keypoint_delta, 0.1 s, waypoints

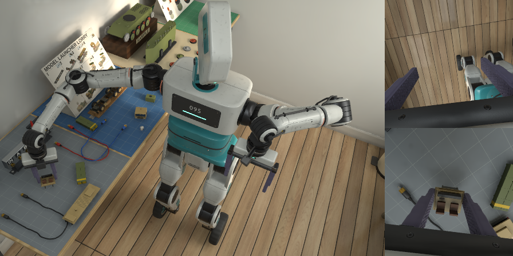R -511 1346 891, 0 100 0, 94 0 34, 57. L 270 1007 698, 0 100 0, -91 0 42, 128. Base. Camera 2191, 6 74 67, 100 -9 0

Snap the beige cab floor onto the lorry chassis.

R505477539520500485484499513 L501499500 B500500500
